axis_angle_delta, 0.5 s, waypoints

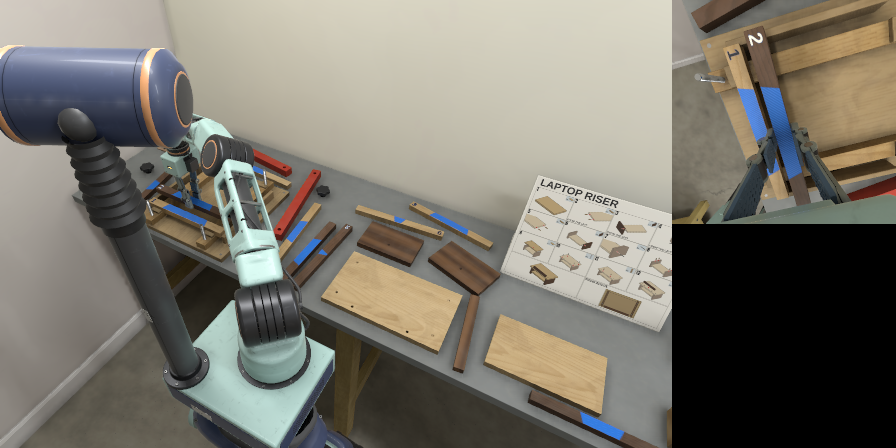R 395 573 94, 1 -1 -100, 100 -1 1, 25. Base. Camera -328 -325 991, 65 34 -68, 48 -88 2

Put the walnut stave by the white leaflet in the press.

position: 0.0 0.0 -0.3; gripper: 1.5
